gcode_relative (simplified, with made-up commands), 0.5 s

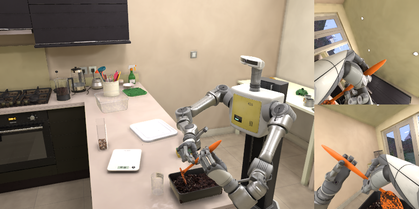R 789 266 167, 22 84 -50, 89 4 45, 0, tips 18 40 122, 20 62 124, 7 49 68, -11 46 60. L 753 307 240, -24 -86 44, -88 1 -48, 6, tips 17 -41 133, 23 -63 134, 6 -62 135, -12 -62 131. Base. Camera 1444 986 791, -51 -79 -34, -84 55 -2

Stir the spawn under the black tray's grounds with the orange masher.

T1 G91 G1 X-32.7 Y27.0 Z-22.4
T2 G91 G1 X-33.8 Y26.6 Z-22.0 A0.0 B0.0 C0.0 S0.0
T2 M100 (thumb) 0.0 -0.1 -0.1
T2 M100 (middle) 0.2 0.6 -1.3
